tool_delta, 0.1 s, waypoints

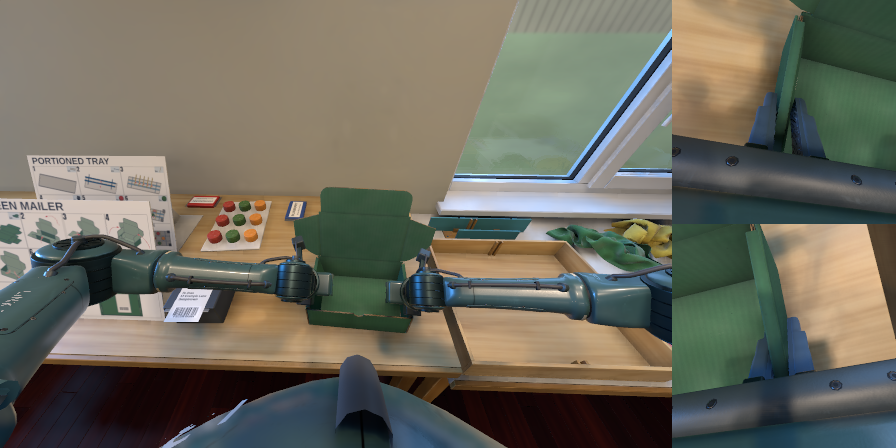R 175 552 345, 5 87 50, 100 0 -9, 9. L -55 518 356, 9 84 54, 99 -4 -10, 16. Base. Camera 577, 0 66 75, 100 0 0

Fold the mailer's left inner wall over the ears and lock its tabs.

R496500506500503499491 L481489527502497500494 B500500500
